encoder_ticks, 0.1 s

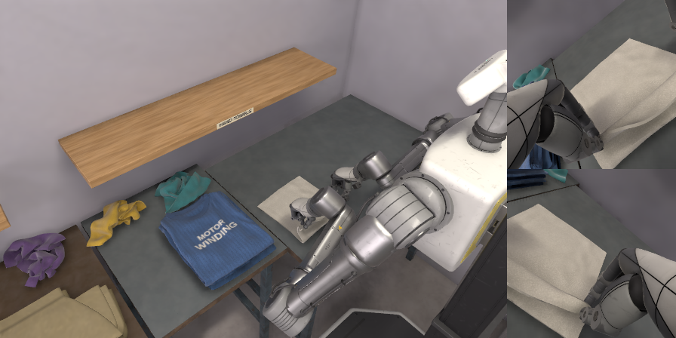R joints 36 43 -84 129 4 -88 93, 443 -99 71, -5 0 -100, 100 4 -5, 0, tips 17 41 133, 18 59 134, 7 48 68, -11 46 60. L joints 15 33 -63 129 -4 -90 69, 432 102 71, -5 0 -100, -100 6 5, 0, tips 17 -42 135, 18 -58 135, 7 -49 68, -11 -47 60. Torso joints 813. Base. Camera -136 809 1139, 57 -47 -67, -64 -77 0
2452,2533,1091,3518,2088,1042,3112,0,17,41,133,18,59,134,7,48,68,-11,46,60,2219,2427,1329,3513,2001,1020,2831,0,17,-42,135,18,-58,135,7,-49,68,-11,-47,60,813,0,0,2048

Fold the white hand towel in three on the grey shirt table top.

2479,2532,1112,3485,2165,1074,3096,0,18,52,130,20,49,130,7,48,68,-11,47,60,2246,2418,1354,3481,2065,1018,2816,0,18,-56,129,20,-46,131,7,-49,68,-11,-47,60,812,0,0,2048
